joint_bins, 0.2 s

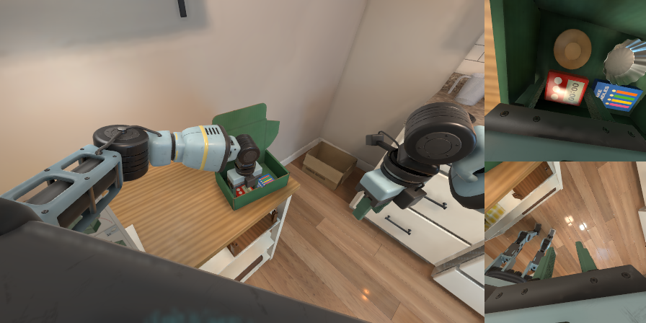R joints 84 44 -68 118 86 -105 37, 386 -190 225, 1 0 -100, 57 -82 0, 40. L joints 86 21 -101 73 82 -72 99, 514 126 20, 0 1 -100, 70 -72 -1, 77. Torso joints 514. Base. Head 15 44. Camera 97 21 593, 69 19 -70, 26 -97 0

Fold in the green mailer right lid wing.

128 128 128 127 128 128 128 93 128 128 128 127 128 128 127 179 128 128 128 128 128 128
